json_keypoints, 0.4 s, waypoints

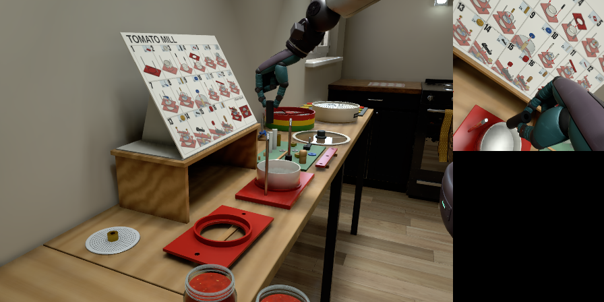R 551 -67 250, 0 -1 -100, 100 0 0, 5, tips 15 32 124, 16 60 125, 6 45 63, -10 43 56, -22 42 51. Base. Camera 229 794 395, 44 -85 -29, -89 -46 0
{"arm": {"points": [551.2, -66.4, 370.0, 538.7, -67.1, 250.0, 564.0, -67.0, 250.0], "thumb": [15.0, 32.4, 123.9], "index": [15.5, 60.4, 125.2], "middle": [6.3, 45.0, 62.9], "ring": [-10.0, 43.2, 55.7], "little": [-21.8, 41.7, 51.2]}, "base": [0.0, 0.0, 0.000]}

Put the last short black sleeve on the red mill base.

{"arm": {"points": [539.3, -21.7, 370.0, 529.0, -21.9, 250.0, 549.0, -21.8, 250.0], "thumb": [16.1, 44.6, 120.2], "index": [17.5, 48.4, 121.2], "middle": [6.3, 44.5, 63.2], "ring": [-10.3, 42.7, 55.8], "little": [-21.2, 41.0, 51.5]}, "base": [0.0, -0.2, 0.000]}
